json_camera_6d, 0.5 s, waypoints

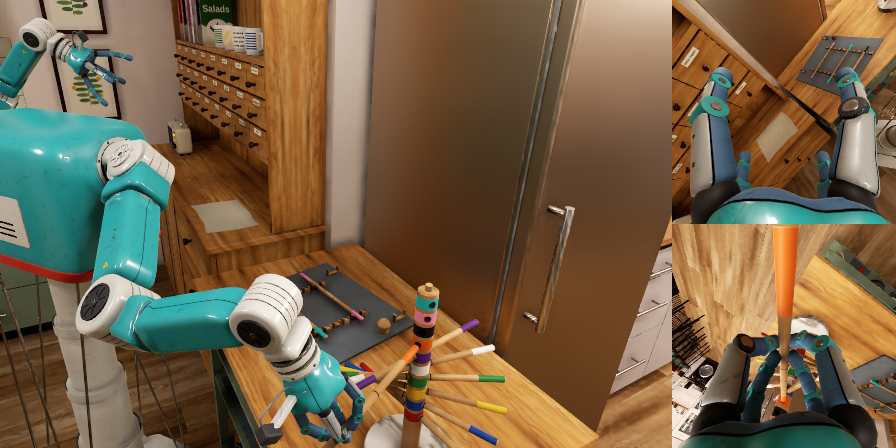R 8 277 625, 42 81 40, -21 -34 91, 13, tips 0 -13 122, 14 0 123, 0 13 122, -13 0 122. L -622 -407 1301, 82 47 33, 22 27 -94, 126, tips 0 73 123, 73 0 123, 0 -73 123, -73 0 123. Base. Camera 1628, 2 -91 -41
{"right": {"position": [0.008, 0.277, 0.625], "rotation": [-0.883, 0.468, -0.031, -0.214, -0.343, 0.915], "gripper": 0.013, "thumb": [0.000, -0.013, 0.122], "index": [0.014, 0.000, 0.123], "middle": [0.000, 0.013, 0.122], "ring": [-0.013, 0.000, 0.122]}, "left": {"position": [-0.622, -0.407, 1.301], "rotation": [0.531, -0.839, -0.116, 0.220, 0.269, -0.938], "gripper": 0.126, "thumb": [0.000, 0.073, 0.123], "index": [0.073, 0.000, 0.123], "middle": [0.000, -0.073, 0.123], "ring": [-0.073, 0.000, 0.123]}, "base": [0.000, 0.000, 0.000]}

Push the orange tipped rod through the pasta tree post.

{"right": {"position": [0.079, 0.239, 0.716], "rotation": [-0.883, 0.469, -0.031, -0.215, -0.343, 0.914], "gripper": 0.000, "thumb": [0.000, 0.002, 0.113], "index": [-0.011, 0.000, 0.107], "middle": [0.001, -0.011, 0.106], "ring": [0.010, 0.000, 0.107]}, "left": {"position": [-0.622, -0.407, 1.301], "rotation": [0.531, -0.839, -0.116, 0.220, 0.269, -0.938], "gripper": 0.126, "thumb": [0.000, 0.073, 0.123], "index": [0.073, 0.000, 0.123], "middle": [0.000, -0.073, 0.123], "ring": [-0.073, 0.000, 0.123]}, "base": [0.000, 0.000, 0.000]}
